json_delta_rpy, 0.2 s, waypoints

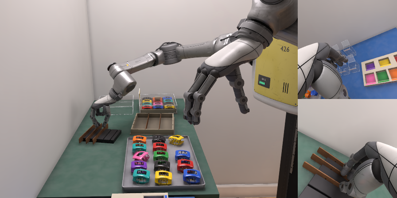R 668 -467 62, 7 -4 -100, 85 -53 8, 13, tips 16 36 134, 26 65 135, 6 65 135, -11 43 71. L 567 317 365, 0 0 -100, -100 0 0, 104, tips 9 10 133, 25 -112 135, 7 -113 135, -11 -113 131. Base. Camera 887 803 566, -32 -90 -29, -94 35 -2

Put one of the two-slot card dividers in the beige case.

{"right": {"position": {"x": 1.5, "y": 0.7, "z": -20.8}, "rotation": {"roll": -0.3, "pitch": 0.2, "yaw": 0.2}, "thumb": {"thumb_x": 0.3, "thumb_y": -0.1, "thumb_z": 0.0}, "ring": {"ring_x": 0.0, "ring_y": 0.2, "ring_z": -0.3}}, "left": {"position": {"x": 0.0, "y": 0.2, "z": -0.1}}, "base": {"forward": -0.1, "left": 0.9, "turn_left": 0.0}}
